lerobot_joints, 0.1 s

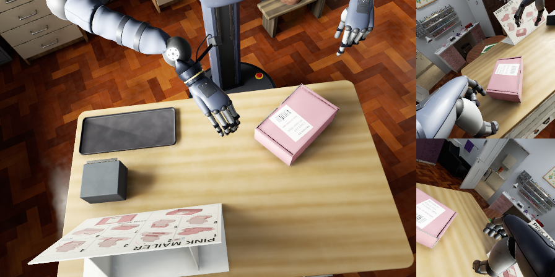R joints 119 55 -124 114 59 -35 55, 582 -187 196, 24 10 -97, 89 39 26, 60, tips 15 9 124, 21 84 125, 4 84 125, -13 85 122, -28 87 110. L joints 37 56 -17 131 71 -84 30, 453 208 204, 1 -20 -98, -91 40 -9, 40, tips 15 -9 124, 15 -84 125, 6 -43 74, -10 -40 66, -22 -39 59. Torso joints 705. Camera 1003 -280 943, -45 4 -89, 28 95 -10
{"right_j1.pos": 119.2, "right_j2.pos": 55.5, "right_j3.pos": -124.0, "right_j4.pos": 114.2, "right_j5.pos": 59.3, "right_j6.pos": -34.6, "right_j7.pos": 55.1, "right_grip.pos": 63, "right_thumb_x.pos": 14.8, "right_thumb_y.pos": 9.0, "right_thumb_z.pos": 124.3, "right_index_x.pos": 20.9, "right_index_y.pos": 84.2, "right_index_z.pos": 125.3, "right_middle_x.pos": 3.8, "right_middle_y.pos": 84.5, "right_middle_z.pos": 125.5, "right_ring_x.pos": -12.5, "right_ring_y.pos": 84.9, "right_ring_z.pos": 121.6, "right_little_x.pos": -27.9, "right_little_y.pos": 86.8, "right_little_z.pos": 109.5, "left_j1.pos": 36.9, "left_j2.pos": 56.5, "left_j3.pos": -17.0, "left_j4.pos": 130.5, "left_j5.pos": 71.0, "left_j6.pos": -83.8, "left_j7.pos": 30.2, "left_grip.pos": 41, "left_thumb_x.pos": 14.8, "left_thumb_y.pos": -9.3, "left_thumb_z.pos": 124.2, "left_index_x.pos": 14.5, "left_index_y.pos": -84.5, "left_index_z.pos": 125.1, "left_middle_x.pos": 6.3, "left_middle_y.pos": -43.4, "left_middle_z.pos": 74.2, "left_ring_x.pos": -9.6, "left_ring_y.pos": -39.9, "left_ring_z.pos": 65.6, "left_little_x.pos": -21.6, "left_little_y.pos": -38.7, "left_little_z.pos": 59.1, "t1.pos": 705.0}

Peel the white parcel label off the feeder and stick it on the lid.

{"right_j1.pos": 120.0, "right_j2.pos": 55.8, "right_j3.pos": -124.3, "right_j4.pos": 112.3, "right_j5.pos": 61.9, "right_j6.pos": -34.2, "right_j7.pos": 52.3, "right_grip.pos": 63, "right_thumb_x.pos": 14.9, "right_thumb_y.pos": 8.8, "right_thumb_z.pos": 124.2, "right_index_x.pos": 20.9, "right_index_y.pos": 84.7, "right_index_z.pos": 125.1, "right_middle_x.pos": 3.8, "right_middle_y.pos": 84.7, "right_middle_z.pos": 125.5, "right_ring_x.pos": -12.5, "right_ring_y.pos": 85.2, "right_ring_z.pos": 121.6, "right_little_x.pos": -28.0, "right_little_y.pos": 87.1, "right_little_z.pos": 109.5, "left_j1.pos": 36.8, "left_j2.pos": 57.3, "left_j3.pos": -16.0, "left_j4.pos": 129.8, "left_j5.pos": 72.5, "left_j6.pos": -83.7, "left_j7.pos": 29.1, "left_grip.pos": 41, "left_thumb_x.pos": 14.9, "left_thumb_y.pos": -9.3, "left_thumb_z.pos": 124.3, "left_index_x.pos": 14.6, "left_index_y.pos": -84.7, "left_index_z.pos": 125.1, "left_middle_x.pos": 6.2, "left_middle_y.pos": -43.5, "left_middle_z.pos": 73.4, "left_ring_x.pos": -9.6, "left_ring_y.pos": -40.0, "left_ring_z.pos": 65.4, "left_little_x.pos": -21.5, "left_little_y.pos": -38.7, "left_little_z.pos": 59.1, "t1.pos": 704.9}
